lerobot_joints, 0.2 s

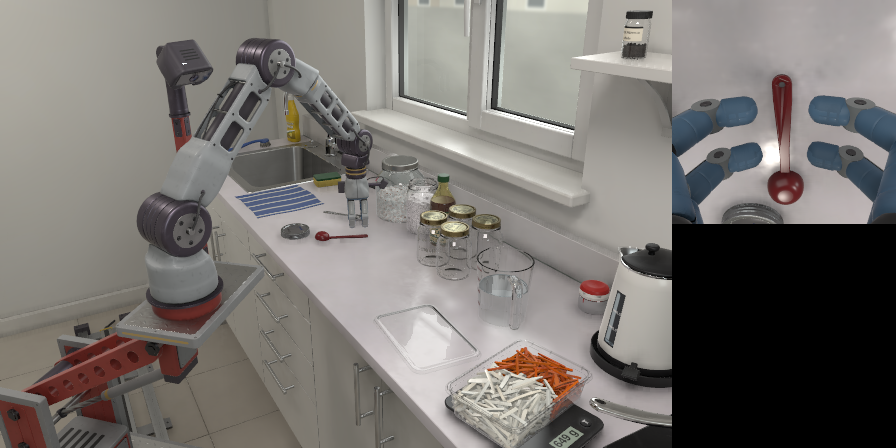R joints -62 38 100 0 42 133, 523 511 951, 0 0 -100, 33 -94 0, 32, tips 19 -24 131, 18 24 130, -18 24 130, -18 -24 131. Torso joints 464. Base. Camera 995 -1040 1638, -30 87 -39, 95 31 -5
{"j1.pos": -62.4, "j2.pos": 38.0, "j3.pos": 99.5, "j4.pos": -0.1, "j5.pos": 42.2, "j6.pos": 133.1, "grip.pos": 26, "thumb_x.pos": 18.9, "thumb_y.pos": -24.3, "thumb_z.pos": 130.7, "index_x.pos": 18.4, "index_y.pos": 24.0, "index_z.pos": 130.5, "middle_x.pos": -18.4, "middle_y.pos": 24.2, "middle_z.pos": 130.3, "ring_x.pos": -18.4, "ring_y.pos": -24.1, "ring_z.pos": 130.8, "t1.pos": 463.5, "forward.pos": 0.0, "left.pos": 0.0, "turn_left.pos": 0.0}

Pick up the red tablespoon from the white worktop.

{"j1.pos": -62.5, "j2.pos": 38.2, "j3.pos": 99.6, "j4.pos": -0.2, "j5.pos": 41.9, "j6.pos": 133.3, "grip.pos": 26, "thumb_x.pos": 18.8, "thumb_y.pos": -24.3, "thumb_z.pos": 130.7, "index_x.pos": 18.4, "index_y.pos": 24.4, "index_z.pos": 130.3, "middle_x.pos": -18.4, "middle_y.pos": 24.8, "middle_z.pos": 130.1, "ring_x.pos": -18.4, "ring_y.pos": -24.2, "ring_z.pos": 130.7, "t1.pos": 463.6, "forward.pos": 0.0, "left.pos": 0.1, "turn_left.pos": 0.0}
